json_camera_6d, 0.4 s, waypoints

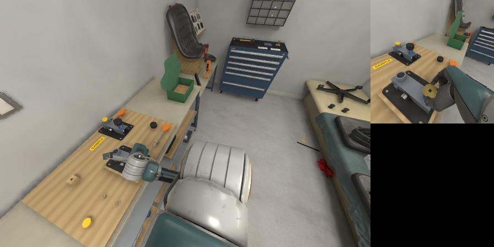R -267 168 637, -47 51 72, 12 -77 63, 20, tips 15 22 124, 15 69 125, 7 45 62, -10 43 56, -22 42 51. Base. Head -68 49. Camera 751, 0 -66 -75
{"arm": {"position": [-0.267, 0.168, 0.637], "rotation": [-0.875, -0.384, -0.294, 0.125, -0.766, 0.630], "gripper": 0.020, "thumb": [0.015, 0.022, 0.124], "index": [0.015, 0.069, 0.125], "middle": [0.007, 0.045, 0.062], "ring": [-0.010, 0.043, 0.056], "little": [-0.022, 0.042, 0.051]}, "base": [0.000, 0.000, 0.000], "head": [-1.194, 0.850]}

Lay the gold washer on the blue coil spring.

{"arm": {"position": [-0.269, 0.169, 0.640], "rotation": [-0.875, -0.386, -0.293, 0.127, -0.766, 0.631], "gripper": 0.005, "thumb": [0.016, 0.036, 0.121], "index": [0.017, 0.055, 0.122], "middle": [0.007, 0.045, 0.062], "ring": [-0.010, 0.041, 0.057], "little": [-0.021, 0.041, 0.051]}, "base": [0.000, 0.001, 0.001], "head": [-1.182, 0.851]}
